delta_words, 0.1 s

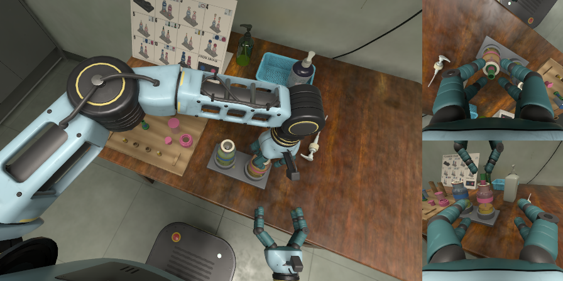R 180 580 52, 3 7 100, 100 1 -3, 81, tips 18 -49 131, 19 49 131, -19 49 131, -19 -49 131. L 153 518 184, 0 100 -3, -99 0 -14, 23, tips 19 20 131, 19 -19 131, -19 -18 130, -19 18 130. Base. Camera 711, 1 91 41, 100 -1 0

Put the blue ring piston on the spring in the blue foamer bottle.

R right 0t500500500i500500500m500500500r500500500 L left 46 up 12 away 20 cw 4 open 1t500500500i500500500m500498501r500501500 B500500500
